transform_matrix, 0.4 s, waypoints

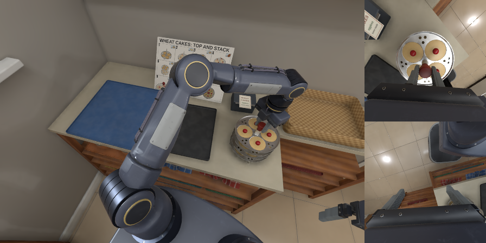R 243 -315 266, 0 0 -100, 0 100 0, 110. L 525 -79 176, 0 0 -100, -63 -78 0, 30. Base. Head 27 54. Camera 37 32 739, 52 27 -81, 45 -89 0
right matrix: -1.000 0.000 -0.002 0.243 0.000 1.000 0.001 -0.315 0.002 0.001 -1.000 0.266; gripper: 0.110
left matrix: 0.776 -0.631 0.001 0.525 -0.631 -0.776 0.000 -0.079 0.001 -0.001 -1.000 0.176; gripper: 0.030
base: 0.000 0.000 0.000
head: 0.471 0.942

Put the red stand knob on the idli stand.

right matrix: -1.000 0.000 -0.001 0.243 0.000 1.000 0.001 -0.315 0.001 0.001 -1.000 0.266
left matrix: 0.776 -0.631 0.000 0.525 -0.631 -0.776 0.001 -0.079 0.000 -0.001 -1.000 0.176; gripper: 0.045
